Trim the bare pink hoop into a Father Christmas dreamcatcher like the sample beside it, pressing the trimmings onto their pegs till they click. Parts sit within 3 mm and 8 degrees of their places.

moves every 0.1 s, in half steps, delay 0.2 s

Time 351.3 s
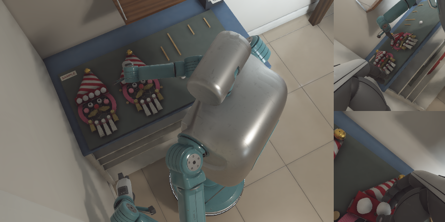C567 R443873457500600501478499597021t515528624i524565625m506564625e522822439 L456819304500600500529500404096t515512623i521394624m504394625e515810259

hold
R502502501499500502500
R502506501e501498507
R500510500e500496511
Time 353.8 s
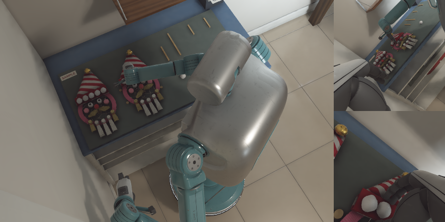C567 R443877457499600500478500597042t515518625i524575626m506575625e521821441 L456819304500600500529500404096t515512623i521394624m504394625e515810259

R544466504500496500500e541518545
R576472507498492499500
R599484509498490499500
R605492509501488498500
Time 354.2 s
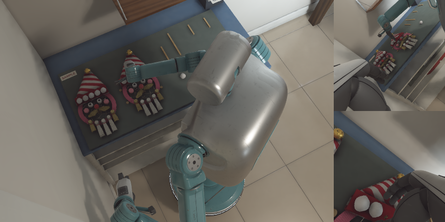C567 R447872458499600500477499597042t515518625i524575626m506575625e525822447 L456819304500600500529500404096t515512623i521394624m504394625e515810259

R608498508501488498500
R610500509501490498500
R610502509499490497500
R610504509499488497500
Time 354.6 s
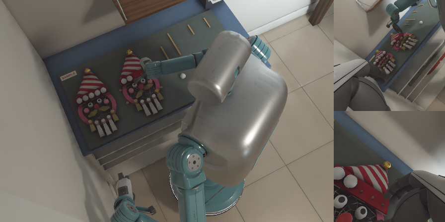C567 R465869459499600500470499595042t515518625i524575626m506575625e546829457 L456819304500600500529500404096t515512623i521394624m504394625e515810259

R608506508500488500500
R607508510500490500500
R601510510501490498500
R589512507501492498500
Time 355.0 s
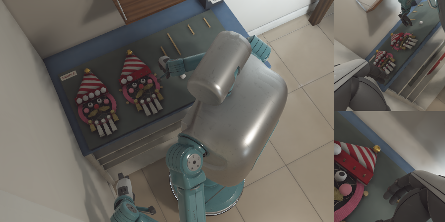C567 R491870461499600500461500592042t515518625i524575626m506575625e569830464 L456819304500600500529500404096t515512623i521394624m504394625e515810259

R561518505500494500500
R533524504
R513518501
hold
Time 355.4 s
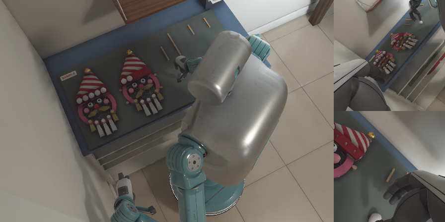C567 R508872463499600500456499590042t515518625i524575626m506575625e588825469 L456819304500600500529500404096t515512623i521394624m504394625e515810259

hold
hold
R500514500499500497500
R498530499
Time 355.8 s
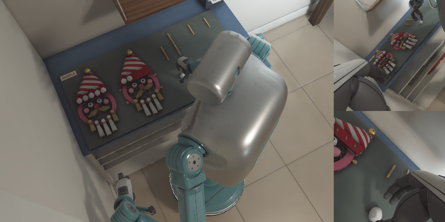C567 R510875463499600500455500589042t515518625i524575626m506575625e590825468 L456819304500600500529500404096t515512623i521394624m504394625e515810259

R498536499
R500532500
R500520500
hold
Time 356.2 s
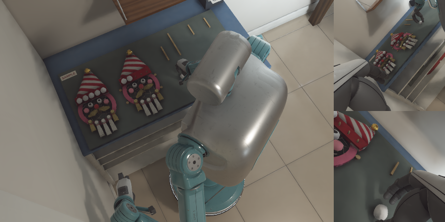C567 R510880463501600500455500589042t515518625i524575626m506575625e590826467 L456819304500600500529500404096t515512623i521394624m504394625e515810259

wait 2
Rt500507500i500494500m500495500
hold
Rt500506500i500494500m500495500
Rt500505500i500494500m500495500
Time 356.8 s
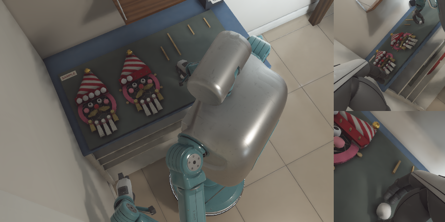C567 R510882463500600500455500589040t515519625i524574626m506574625e590826466 L456819304500600500529500404096t515512623i521394624m504394625e515810259

Rt500505500i500494500m500495500
Ri500494500m500495500
Rt500500499i500499500m500495500
Rm500495500
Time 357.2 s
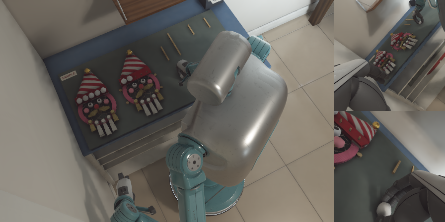C567 R510882463500600500455500589025t515527625i524566626m506567625e590826466 L456819304500600500529500404096t515512623i521394624m504394625e515810259

Rt501505499i499497499m500500499
Rt501510499i499494499m500499499
R498492499t500507499i499496499m500500499
R496476498t500506499m500498499e493494510
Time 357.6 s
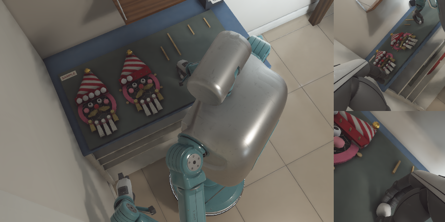C567 R510882463500600500455500589023t515526624i524564626m506564626e590826467 L456819304500600500529500404096t515512623i521394624m504394625e515810259

R483464499t501506499i499495499
R463462499
R439468499
R416476498500498500500t501507498
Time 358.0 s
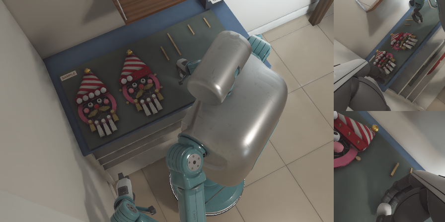C567 R509878463500600500455500589022t515528625i524564626m506565625e588826468 L456819304500600500529500404096t515512623i521394624m504394625e515810259

R402484498
R397488496
R397490496t501508498m500497499e403504483
R397490496i499494498
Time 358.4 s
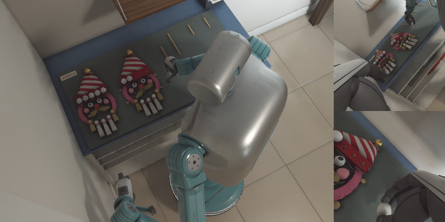C567 R493873462501600500454501589022t515528624i524564626m506565625e573830465 L456819304500600500529500404096t515512623i521394624m504394625e515810259

R396494498502498501500
R397496496
R401498496501498503500
R408500496
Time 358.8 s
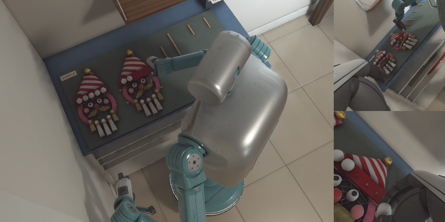C567 R471871462501600500454500589021t515528624i524564626m506565625e552830461 L456819304500600500529500404096t515512623i521394624m504394625e515810259

R428506499
R456516500
R482520501
hold
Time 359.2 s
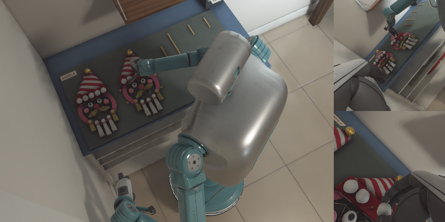C567 R452871461501600500453500588021t515528624i524564626m506565625e536826454 L456819304500600500529500404096t515512623i521394624m504394625e515810259

hold
hold
hold
hold
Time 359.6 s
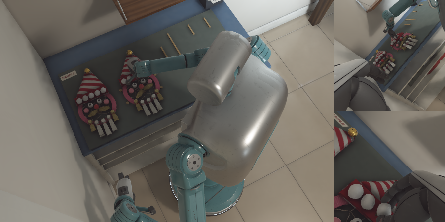C567 R450873461500600501453500588021t515528624i524564626m506565625e534825453 L456819304500600500529500404096t515512623i521394624m504394625e515810259

R499504502
R499508502498500499500
R500512500
R500512500
R498512499
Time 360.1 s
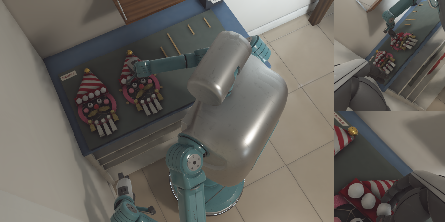C567 R450875461500600500453500588021t515528624i524564626m506565625e534825453 L456819304500600500529500404096t515512623i521394624m504394625e515810259

R500512500
hold
hold
R500502500
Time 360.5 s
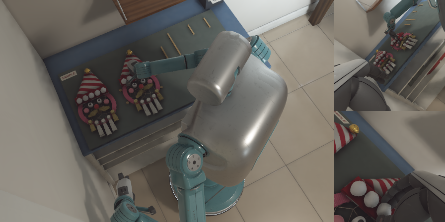C567 R450877461500600500453500588021t515528624i524563626m506564625e534826452 L456819304500600500529500404096t515512623i521394624m504394625e515810259

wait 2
Rt501504499i500497499m500499500
Rt500501500i500500501m500500501
Rt500499500i500501500m500501500
Rt500498500i500502500m500502500
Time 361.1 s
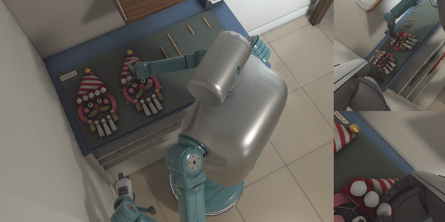C567 R449877461500600500453500588022t515527624i524564626m506565625e534826452 L456819304500600500529500404096t515512623i521394624m504394625e515810259

Rt500498500i500502500m500503500
Rt500497500i500503500m500503500
Rt500492500i500510500m500508500
Rt500494500
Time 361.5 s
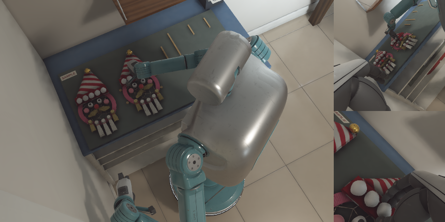C567 R450877461500600500453500588026t514525624i524566626m506567625e534826452 L456819304500600500529500404096t515512623i521394624m504394625e515810259

hold
Rt501499500m500502500
Rm500501500
hold
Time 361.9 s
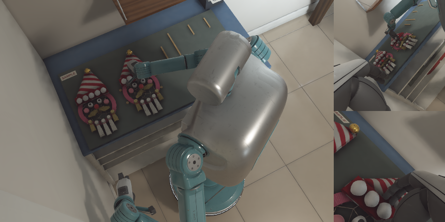C567 R450877461500600500453500588042t515519624i524576626m506575625e534826452 L456819304500600500529500404096t515512623i521394624m504394625e515810259

R500490500
R500470500e500494515
R500458500e499490517
R499458502
R500470500
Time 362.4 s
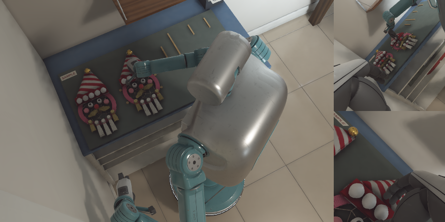C567 R449873461500600500453500588042t515518624i524576626m506575625e534825453 L456819304500600500529500404096t515512623i521394624m504394625e515810259

R500486500
R500496500
hold
hold
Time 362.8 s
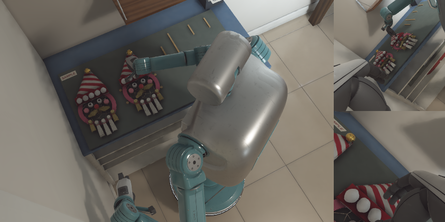C567 R450868461500600500453500588042t515518624i524576626m506575625e533824455 L456819304500600500529500404096t515512623i521394624m504394625e515810259

Re503506493
Re505518474
Re508526458
Re507526450
Re506522448
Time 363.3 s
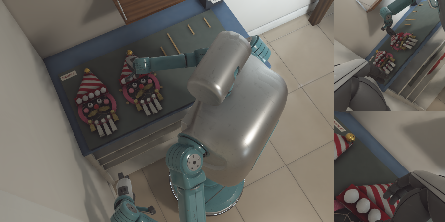C567 R449868461500600500453501588042t515518624i524576626m506575625e533825452 L456819304500600500529500404096t515512623i521394624m504394625e515810259

Re504518451
hold
hold
hold
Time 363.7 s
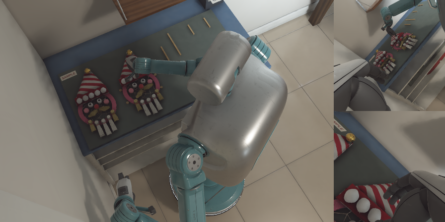C567 R450868461500600499453501588042t515518624i524576626m506575625e534830442 L456819304500600500529500404096t515512623i521394624m504394625e515810259

R519500506500498500500e521506516
R543498511e544512535
R573498519500496500500e571514558
R593498522500494500500e592518554
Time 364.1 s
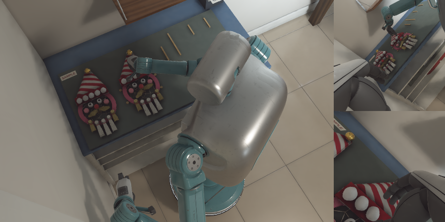C567 R452868462500600500453500588042t515518624i524576626m506575625e535831442 L456819304500600500529500404096t515512623i521394624m504394625e515810259

R605498525500492500500e605522535
R609496526500492500500
R610498527500494500500
R610498527500494500500
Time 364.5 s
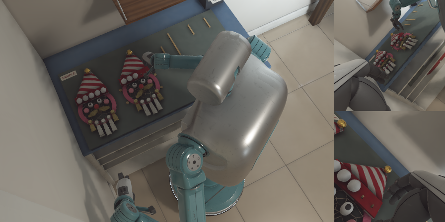C567 R472868466499600500449500586042t515518624i524576626m506575625e553835452 L456819304500600500529500404096t515512623i521394624m504394625e515810259

R610500527499494497500
R610502527499494497500
R610504527501494498500e622456530
R610504527500492500500
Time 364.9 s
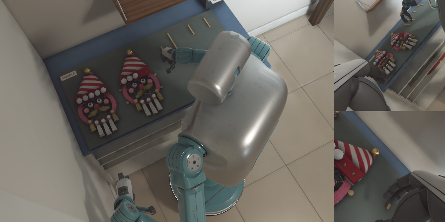C567 R492867471499600500445500584042t515518624i524576626m506575625e578834457 L456819304500600500529500404096t515512623i521394624m504394625e515810259

R610506529500492500500
R610508527500494500500
R610508527501494498500
R610508527501494498500
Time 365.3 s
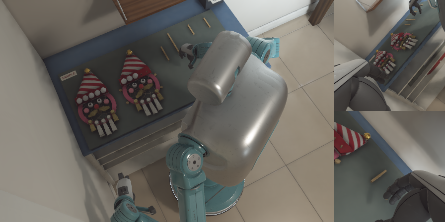C567 R518868478499600500440500580042t515518624i524576626m506575625e604823463 L456819304500600500529500404096t515512623i521394624m504394625e515810259

R608510524500494500500e585400492
R606512523498494499500e580420463
R605512525501494498500e570432450
R599512524501494498500e558450438
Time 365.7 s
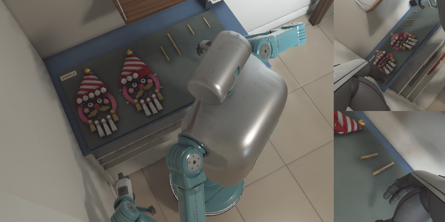C567 R540870483499600500436499577042t515518624i524576626m506575625e625801465 L456819304500600500529500404096t515512623i521394624m504394625e515810259

R573518517501496498500e540482439
R543524511e518510453
R518520504e504516476
R504508502e500510489
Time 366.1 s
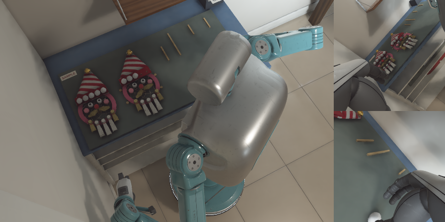C567 R558873487500600500434500575042t515518624i524576626m506575625e637791453 L456819304500600500529500404096t515512623i521394624m504394625e515810259

Re501502498
hold
hold
R498516499
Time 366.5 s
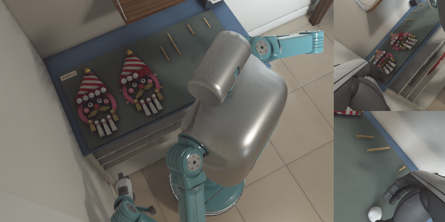C567 R559875488500600500434500575042t515518624i524576626m506575625e638793450 L456819304500600500529500404096t515512623i521394624m504394625e515810259

R499532497500498500500
R498536499
R500532500
R500520500
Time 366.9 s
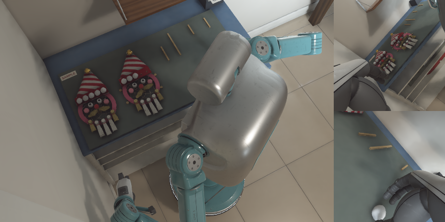C567 R559879487500600500433500574042t515518624i524576626m506575625e637795450 L456819304500600500529500404096t515512623i521394624m504394625e515810259

hold
R500500500
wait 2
Rt500505500i500493499m500495500
hold
Rt500505500i500494500m500495500
